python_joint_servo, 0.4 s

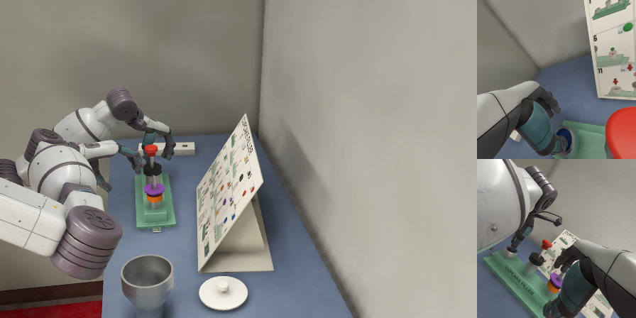R joints 74 18 -94 123 -4 -96 88, 550 166 155, 45 8 -89, 88 16 45, 79, tips 21 8 153, 33 108 155, 9 108 155. L joints 31 16 4 107 -1 -92 25, 696 385 92, 0 0 -100, -87 -50 0, 54, tips 22 -21 154, 34 -95 155, 9 -95 154. Torso joints 540. Base. Camera 442 -1226 914, 29 84 -45, 95 -31 3
right.servo_j([1.300, 0.315, -1.640, 2.144, -0.076, -1.673, 1.537])
right.gripper.move(0.079)
right.move_thumb(0.021, 0.008, 0.153)
right.move_index(0.033, 0.108, 0.155)
right.move_middle(0.009, 0.108, 0.155)
left.servo_j([0.545, 0.281, 0.062, 1.867, -0.016, -1.608, 0.445])
left.gripper.move(0.054)
left.move_thumb(0.022, -0.021, 0.154)
left.move_index(0.034, -0.095, 0.155)
left.move_middle(0.009, -0.095, 0.154)
torso.move(0.540)
base.move(0.000, 0.000, 0.000)

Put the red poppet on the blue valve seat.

right.gripper.move(0.080)
left.servo_j([0.556, 0.283, 0.062, 1.876, -0.014, -1.628, 0.441])
left.move_thumb(0.022, -0.020, 0.154)
left.move_middle(0.008, -0.094, 0.154)
